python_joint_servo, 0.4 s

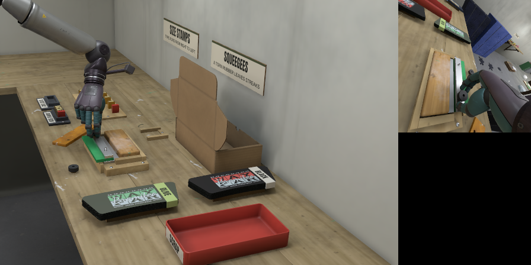R joints -10 47 9 75 -39 81 133, 585 37 65, 0 -1 -100, -19 -98 1, 31, tips 15 23 125, 24 68 126, 6 69 126, -10 43 56, -22 41 51. Torso joints 605. Base. Camera 676 -1388 631, 14 92 -37, 99 -14 4
arm.servo_j([-0.180, 0.824, 0.161, 1.317, -0.688, 1.416, 2.329])
arm.gripper.move(0.031)
arm.move_thumb(0.015, 0.023, 0.125)
arm.move_index(0.024, 0.068, 0.126)
arm.move_middle(0.006, 0.069, 0.126)
arm.move_ring(-0.010, 0.043, 0.056)
arm.move_little(-0.022, 0.041, 0.051)
torso.move(0.605)
base.move(0.000, 0.000, 0.000)

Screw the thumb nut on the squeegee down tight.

arm.servo_j([-0.034, 0.570, 0.242, 1.786, -1.145, 0.687, 1.767])
arm.gripper.move(0.030)
arm.move_thumb(0.015, 0.024, 0.124)
arm.move_index(0.024, 0.069, 0.125)
arm.move_middle(0.006, 0.069, 0.125)
arm.move_ring(-0.010, 0.041, 0.064)
arm.move_little(-0.021, 0.040, 0.057)
